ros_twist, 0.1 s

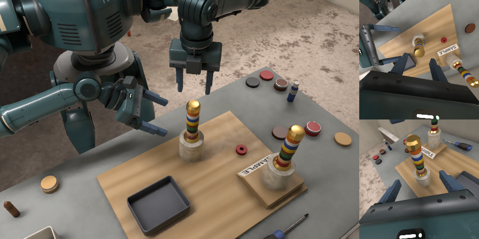R 414 98 177, 34 78 -53, 92 -39 0, 100. L 446 173 284, 1 0 -100, 53 85 1, 56. Base. Camera 932 -81 784, -60 27 -75, 40 92 0

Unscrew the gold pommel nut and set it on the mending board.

right_twist: {linear: {x: 0.007, y: 0.016, z: -0.028}, angular: {x: 0.00, y: 0.00, z: 0.00}}
right_gripper: {position: 0.100}
left_twist: {linear: {x: 0.000, y: 0.000, z: 0.000}, angular: {x: 0.00, y: 0.00, z: 0.00}}
left_gripper: {position: 0.056}
cmd_vel: {linear: {x: 0.000, y: 0.000}, angular: {z: 0.00}}
